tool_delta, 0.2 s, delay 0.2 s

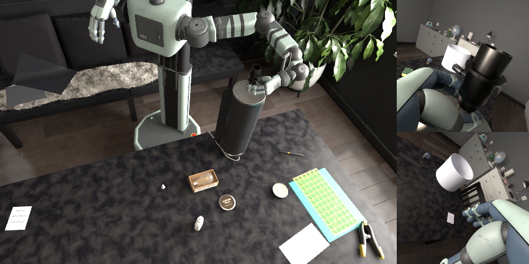R -265 560 806, 0 100 0, -42 0 -91, 81, tips 13 -10 103, 18 89 104, 3 90 105, -11 90 102. L 254 741 785, -91 30 29, 31 1 95, 26, tips 13 -20 105, 20 -58 106, 5 -59 105, -8 -34 56. Camera 1200, 5 81 59, 100 -7 0

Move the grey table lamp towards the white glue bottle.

R501500500 L521500493500500500482t500498500i500508500m500508500r501500500
